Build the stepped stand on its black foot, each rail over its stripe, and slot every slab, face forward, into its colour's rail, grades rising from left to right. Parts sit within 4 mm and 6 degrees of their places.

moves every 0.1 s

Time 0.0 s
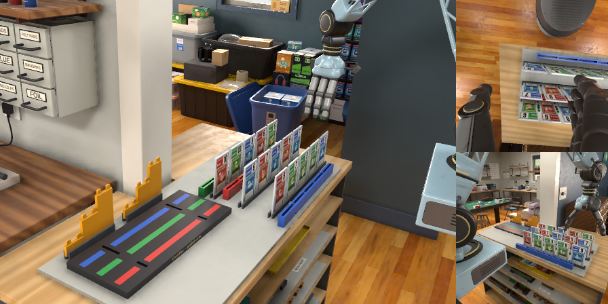C524 R586630639501600500456500410152t500408676i530590678m500590678r470590678e626487558

hold
B505500500
B518500500
B534500500
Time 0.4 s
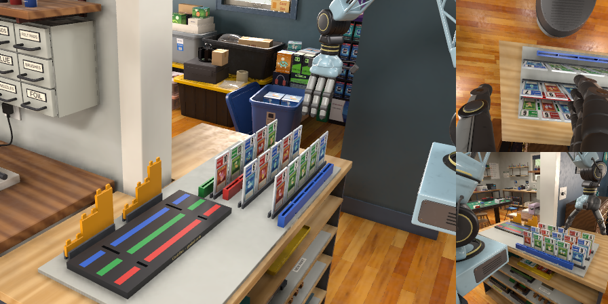C524 R582629641500600500456500410152t500408676i530590678m500590678r470590678e623487559

B543500501
B541500501
B529500501
B513500500
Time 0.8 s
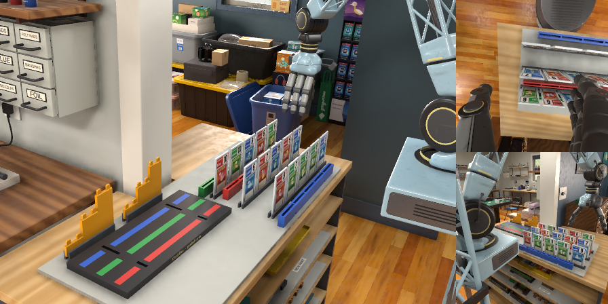C524 R568630648501600499456500410152t500408676i530590678m500590678r470590678e608487567

hold
hold
hold
hold
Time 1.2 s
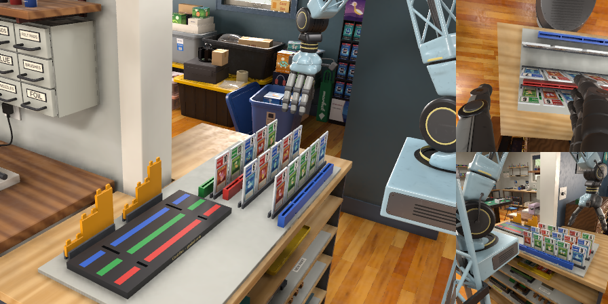C524 R568630647501600500456500410152t500408676i530590678m500590678r470590678e608487567

hold
R500499498
R499498488500498503500t500503500i500497500m500497500r500497500
R498497474500497506500t500507500i500493500m500493500r500493500
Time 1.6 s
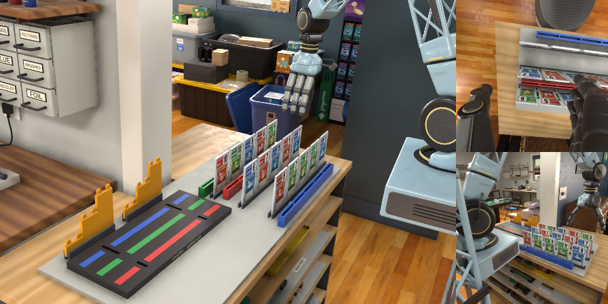C524 R568630644498600500457499409152t500410676i530588678m500588678r470588678e609486566

R498493455500495510500t500510500i500490500m500490500r500490500
R495492440499493512500t500510499i500490499m500490499r500490499
R494491432499495509500t500509499i500490499m500490499r500490499
R493490429t500507500i500496500m500496500r500496500
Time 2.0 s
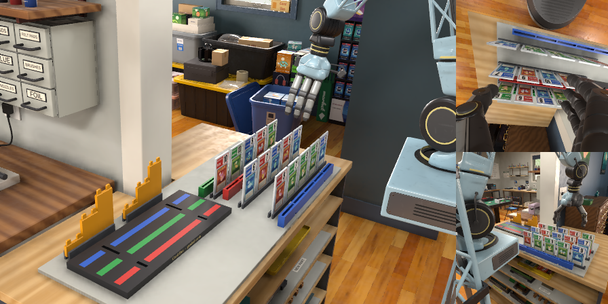C524 R565626619485599499464494407129t500422676i530574678m500574678r470574678e621478551

R492490427t500507500i500496500m500496500r500496500
R493491429t500498501
R494492440t500508502i500491501m500491501r500491501
R495494453t500499499i500498500m500498500r500498500
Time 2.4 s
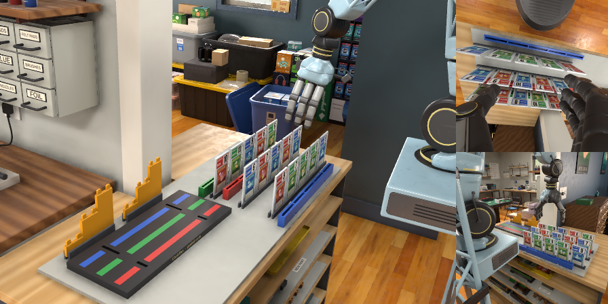C524 R561622592485599500464494407120t500426677i530569678m500569678r470569678e630474534

R497496470t500503499
R498498484t500505500i500497500m500497500r500497500
R499499494t500518501i500491501m500491501r500491501
Rt500500499i500501500m500501500r500501500
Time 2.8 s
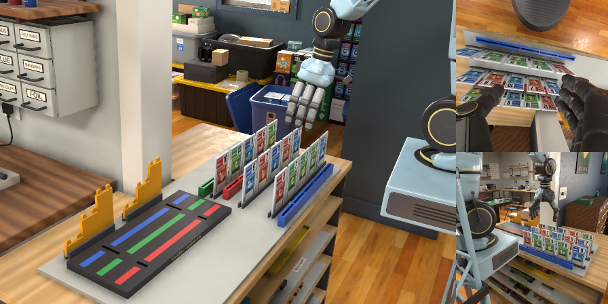C524 R560621585485599499464493407106t500435677i530565679m500565679r470565679e633473529

hold
hold
R500488500t500499499i500499499m500499499r500499499
R501475501500502500500t500505500i500494500m500494500r500494500
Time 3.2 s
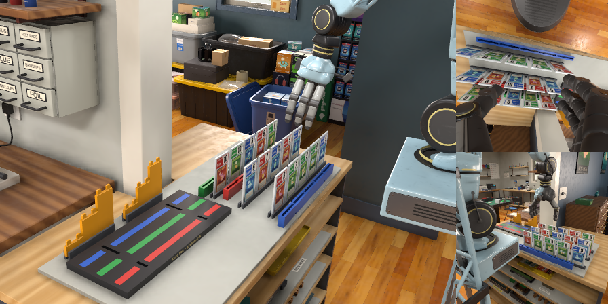C524 R560618586485599499464493407115t500429676i530568678m500568678r470568678e634473528

R503464504500510499500t500509500i500491500m500491500r500491500
R506463508499521498500t500510500i500490500m500490500r500490500
R507477513498531498500t500509500i500489500m500489500r500489500
R510495515498537498500i500489500m500489500r500489500
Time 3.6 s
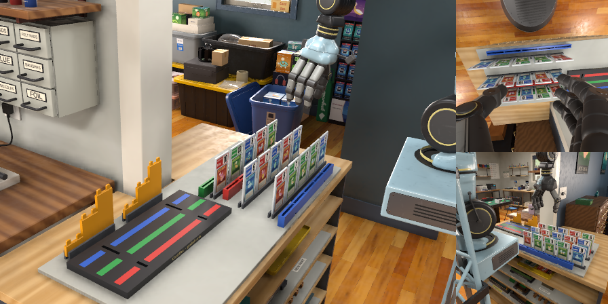C524 R563606589487599502435493425093t500439676i530556678m500556678r470556678e641473521

R509508515497540498500t500506500i500488500m500488500r500488500
R506516511497540498500t500507500i500488500m500488500r500488500
R504521507497539498500t500508500i500488500m500488500r500488500
R503523504497539498500t500509500i500489500m500489500r500489500
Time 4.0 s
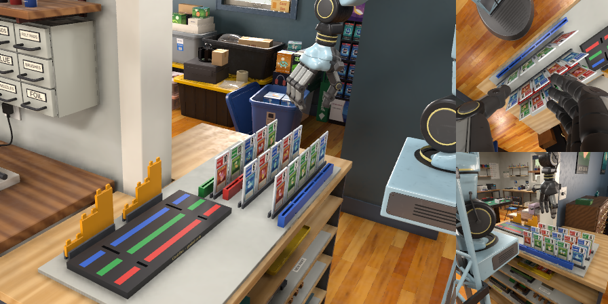C524 R566614594492600504404493473071t500447676i530542678m500542678r470542678e637473525

R502523504497540499500t500510500i500489500m500489500r500489500
R502524503497541500500t500511500i500489500m500489500r500489500
R501527502497541501500t500511500i500488500m500488500r500488500
R501530502497540501500t500512500i500488500m500488500r500488500
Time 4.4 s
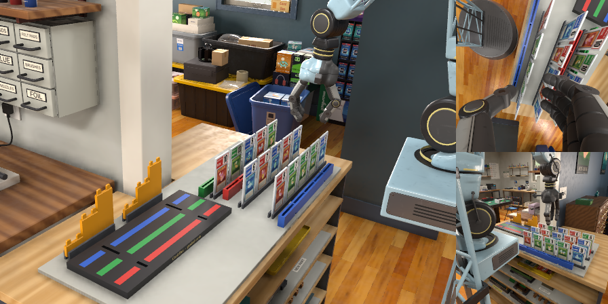C524 R566625595494600504406493533046t500459676i530528678m500528678r470528678e631474533

R501539502498529501500t500512500i500495500m500495500r500495500
R501549502499513501500t500512500i500495500m500495500r500495500
R501547501t500512500
R500535500t500505499i500496499m500496499r500496499
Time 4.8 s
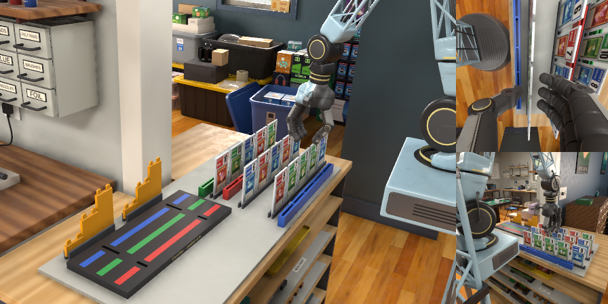C524 R567643595494600503414494550026t500472676i530522678m500522678r470522678e619477545

R501519499t500501500i500499500m500499500r500499500
R501509499t500502500
Rt500505499i500498500m500498500r500498500
Rt500515495i500493498m500493498r500493498
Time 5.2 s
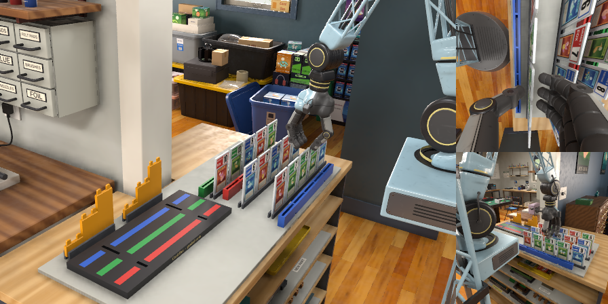C524 R567647595494600503413493550021t500475675i530520678m500520678r470520678e615479549

Rt500501500i500501500m500501500r500501500
Rt500499501
R500501501
R499509500t500498501
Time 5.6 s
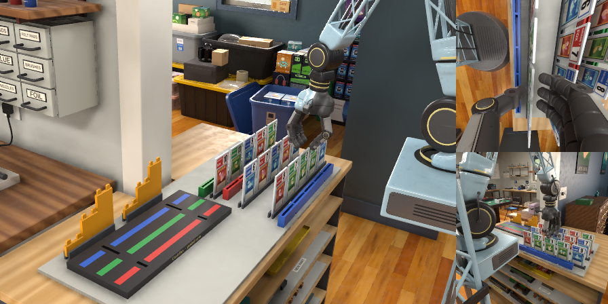C524 R567647595494600503413493550020t500477675i530521678m500521678r470521678e615479550

R498520500i500499500m500499500r500499500
R498533500t500503500i500496500m500496500r500496500
R500541500t500504500i500495500m500495500r500495500
R500538500t500501500i500499500m500499500r500499500
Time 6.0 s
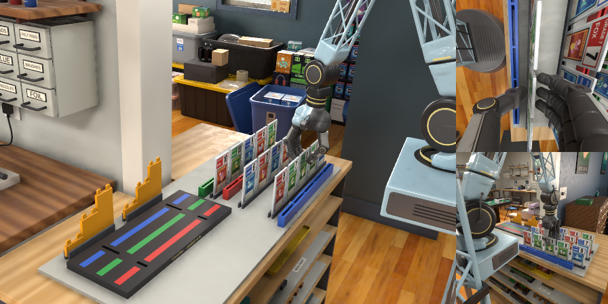C524 R566662595494600503413493550015t500480675i530518678m500518678r470518678e605485559

R500527500t500508498i500496499m500496499r500496499
R500514499t500501500i500498500m500498500r500498500
R501505499t500503500i500496500m500496500r500496500
Rt500502501i500496500m500496500r500496500
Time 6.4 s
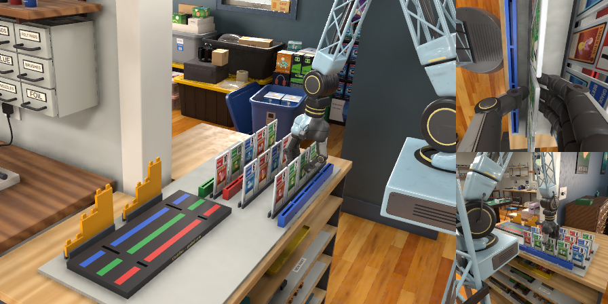C524 R566667595494600503413493549009t500482675i530515678m500515678r470515678e600489565

Rt500503501i500496500m500496500r500496500
Rt500503500i500496500m500496500r500496500
Rt500504500i500496500m500496500r500496500
Rt500499500i500495500m500495500r500495500
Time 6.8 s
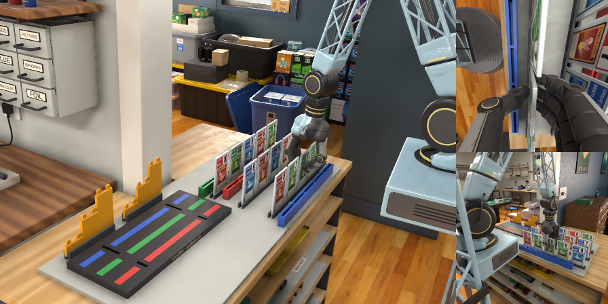C524 R566667595494600503413493549003t500484676i530511678m500511678r470511678e600489565

Rt500506498i500498499m500498499r500498499
Rt500517492i500493496m500493496r500493496
Rt500528485i500488494m500488494r500488494
Rt500529483i500486493m500486493r500486493
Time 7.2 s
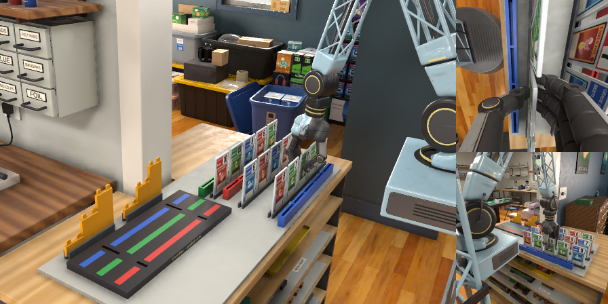C524 R566667595494600503413493549000t500487675i530510677m500510677r470510677e600489565

Rt500528484m500485493r500485493
Rt500527485i500485493
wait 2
R496500493
R492500486
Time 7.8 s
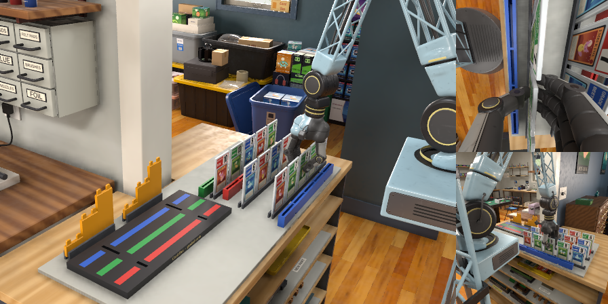C524 R565667593494600503413493549000t500487675i530510677m500510677r470510677e600489565

R489499480
R489499478
R488499477
R487500476
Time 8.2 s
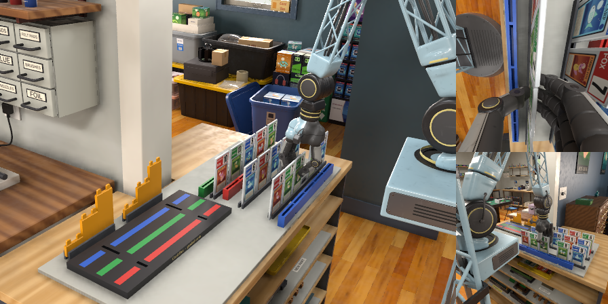C524 R560667584494600504413493549000t500487675i530510677m500510677r470510677e595488559

R487500476
R488500477
R489499480
R491499484
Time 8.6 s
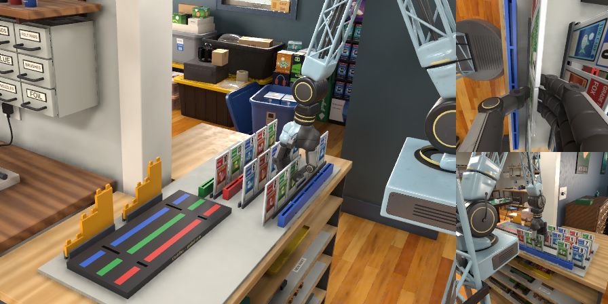C524 R555667575494600504413493549000t500487675i530510677m500510677r470510677e591488552

R495500491
R499501498
hold
hold
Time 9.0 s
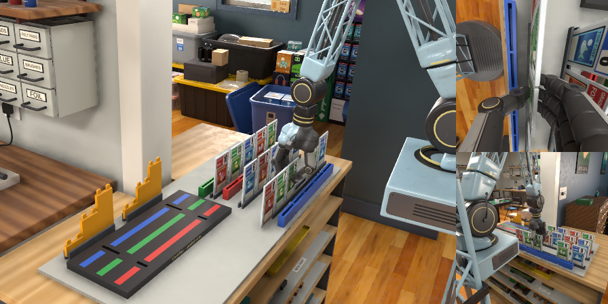C524 R554667574494600504413493549000t500487675i530510677m500510677r470510677e590488551

hold
Rt500521489i500489495m500489495r500489495
Rt500507497i500496499m500496499r500496499
Rt500499500i500501500m500501500r500501500
hold
Rm500501500r500501500
Rt500500499i500501500
Rt500498500i500503500m500503500r500503500
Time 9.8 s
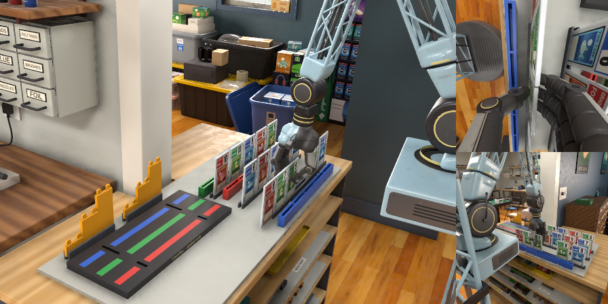C524 R554667574494600504413493549004t500484675i530512678m500512678r470512678e590488551

Rt500496499i500505499m500505499r500505499
Rt500496500i500503500m500504500r500504500
Ri500504500m500504500r500504500
Ri500503501
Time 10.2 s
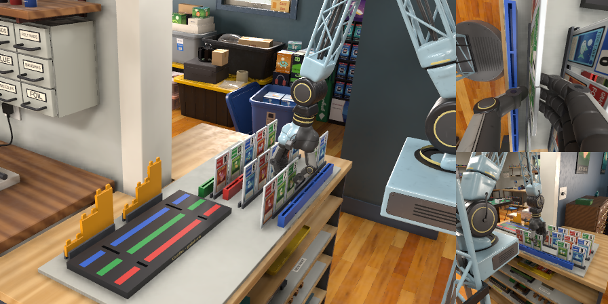C524 R554667574494600504413493549012t500481675i530516677m500516677r470516677e590488551

Rt500499501m500502501
Rr500501501
Rt500499501
hold
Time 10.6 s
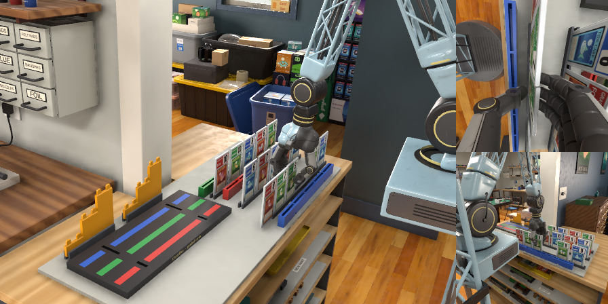C524 R554667574494600504413493549016t500479676i530518678m500518678r470518678e590488551

hold
hold
R500489500t500499500i500502500m500502500r500502500
R500477500t500497500i500504500m500503500r500503500
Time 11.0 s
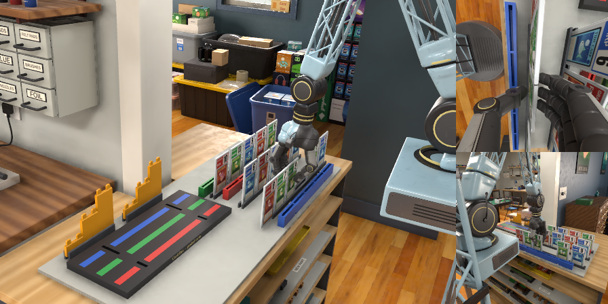C524 R554664574494600504413493549017t500479676i530519678m500519678r470519678e592487550

R501461500
R500451502
R497444511
R493444523
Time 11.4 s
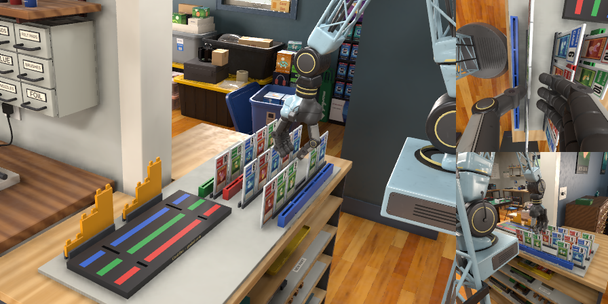C524 R553643577493600504413492549021t500476676i530522678m500521678r470521678e609479539

R487453540
R483466552
R482483555
R483499553
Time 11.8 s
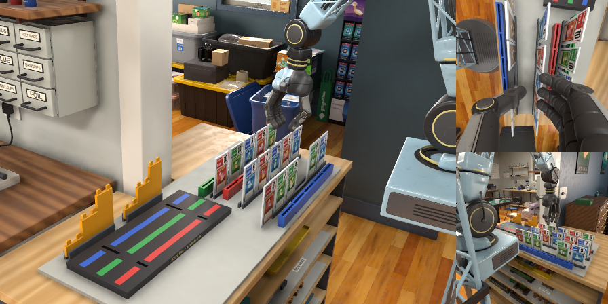C524 R547631598494600503413493549022t500476676i530522678m500521678r470521678e614478541

R488518541500501500500
R492534527
R496536513
R498528505
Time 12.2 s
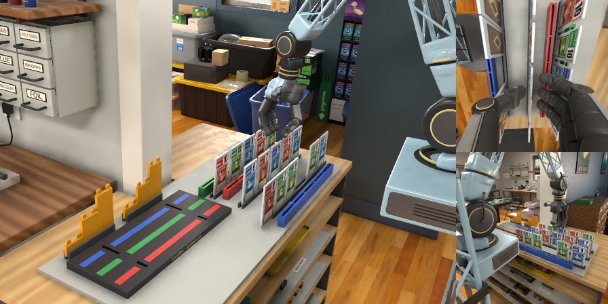C524 R545642608494600502414494550022t500476676i530522678m500521678r470521678e602484553

R500517500
R500508499
R500503500
hold
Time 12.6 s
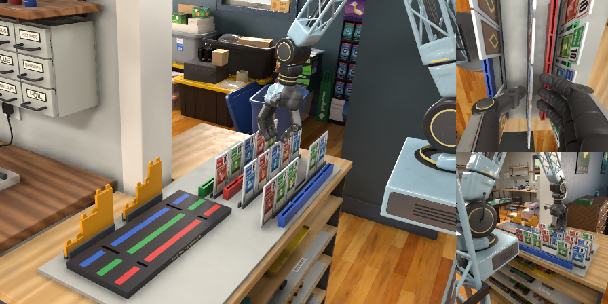C524 R545647608494600503414493550022t500476676i530522678m500521678r470521678e599486555

hold
hold
R500511499
R500523499t500502500i500499500m500498500r500497500
R500536500t500505500i500495500m500495500r500495500
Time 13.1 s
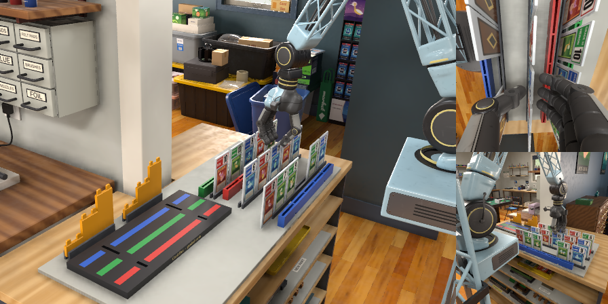C524 R545652607494600503414493550021t500476676i530522678m500521678r470521678e596488558

R500541500
R500536500t500503499i500499500m500498499r500498499
R500525500t500510496i500496498m500494498r500494498
R500512500t500503500i500497500m500497500r500496500
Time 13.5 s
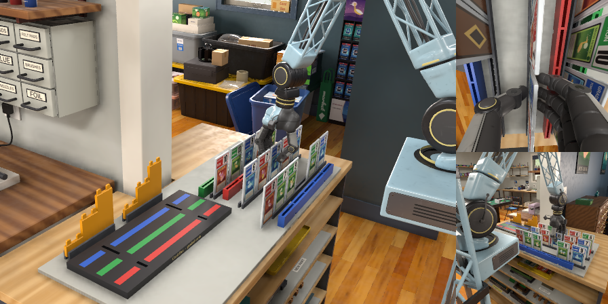C524 R545666608494600503414493550010t500482675i530518678m500516677r470516678e588495566

Rt500503501i500496501m500496501r500496501
Rt500501502m500497501r500497501
Rt500503501i500495500m500495500r500495500
Rt500502501i500494500m500494500r500494500
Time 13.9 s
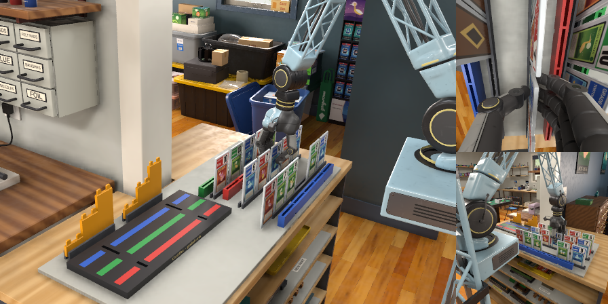C524 R545667607494600503414493550004t500485676i530513678m500512679r470512679e587495567

Rt500499500i500494500m500499500r500499500
Rt500504498i500498499m500497498r500497498
Rt500517493i500494497m500492496r500492496
Rt500527486i500489494m500487494r500486494
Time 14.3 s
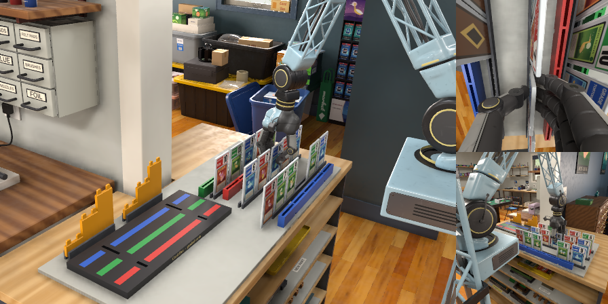C524 R545667607494600503414493550001t500485676i530510678m500510678r470510678e587495567

Rt500531483i500485493m500484493r500483493
Rm500483493r500483492
hold
Ri500485493r500483492
hold
R501500500
R503500504
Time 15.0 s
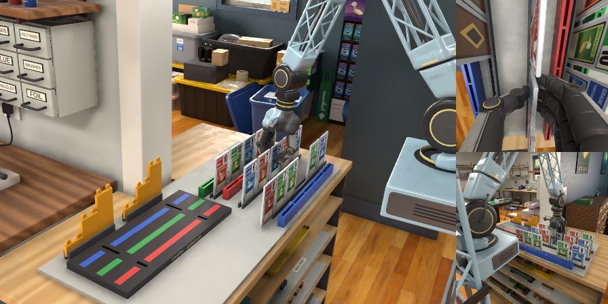C524 R545667608494600503414493550000t500487676i530510678m500510678r470510678e587495567

R505499508
R505499510
R505499509
hold
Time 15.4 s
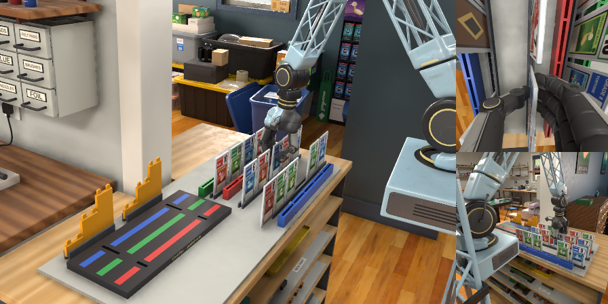C524 R547667611494600503414493550000t500487676i530510678m500510678r470510678e589495569

R501500501
R496500493
R492500485
R489499479
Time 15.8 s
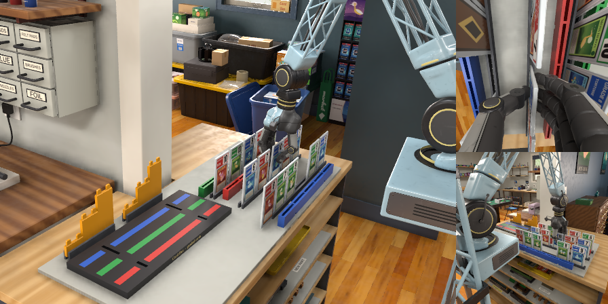C524 R546667610494600503414493550000t500487676i530510678m500510678r470510678e588495567

R488499477
R489500478
R491500482
R495500490
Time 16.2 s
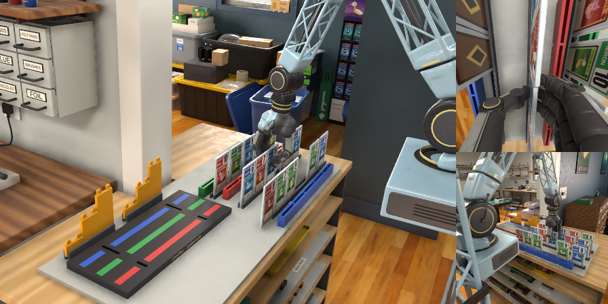C524 R540667600494600504414493550000t500487676i530510678m500510678r470510678e585495562

R499501497
R501501501500500500500
hold
hold
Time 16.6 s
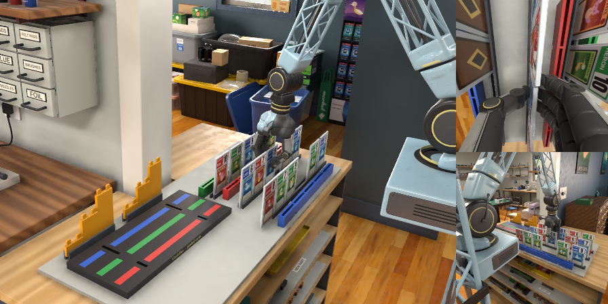C524 R540667599494600504414493550000t500487676i530510678m500510678r470510678e584495561

R500500500t500523489i500489495m500487495r500487495
Rt500508497i500496499m500496499r500496499
Rt500499500i500501500m500501500r500501500
hold
Rt500500499
Rt500500499i500501500m500501500r500501500
Rt500498500i500503500m500503500r500503500
Rt500494500i500507500m500508500r500508500
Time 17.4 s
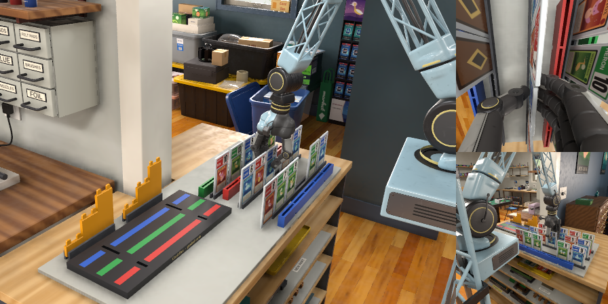C524 R540667599494600504414493550005t500484676i530513678m500513679r470513679e584495561

Rt500493500
Rt500496500i500504500m500504500r500504500
Rt500499500
hold
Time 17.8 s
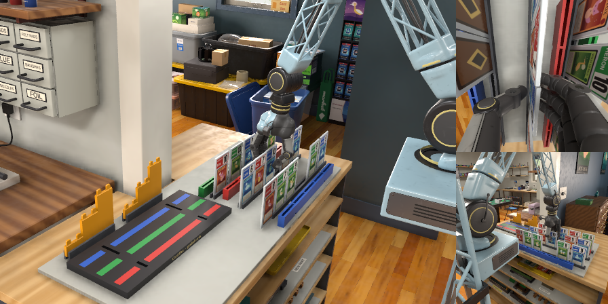C524 R540667599494600504414493550017t500479676i530518678m500519678r470519679e584495561

hold
hold
hold
R500488500t500497500i500503500m500503500r500503500
